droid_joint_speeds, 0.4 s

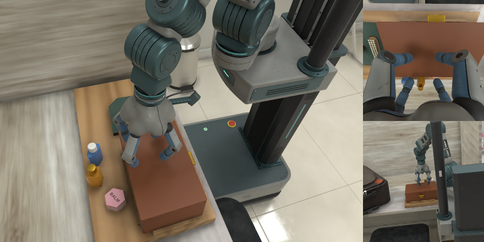R joints -44 8 11 125 4 39 -15, 460 298 155, 10 1 -99, 66 75 7, 74, tips 0 -44 157, 48 0 158, 0 49 158, -47 0 158. Torso joints 583. Base. Camera 503 662 698, -21 -59 -78, -96 27 5

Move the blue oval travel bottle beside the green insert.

[0.42, 0.03, 0.48, -0.73, -0.13, 0.38, -0.35, 0.76, 0.000, 0.029, 0.000, -0.035, 0.000, 0.000, 0.000, -0.036, 0.000, 0.035, 0.000, 0.000, 0.000, 0.000, 0.000, 0.000]
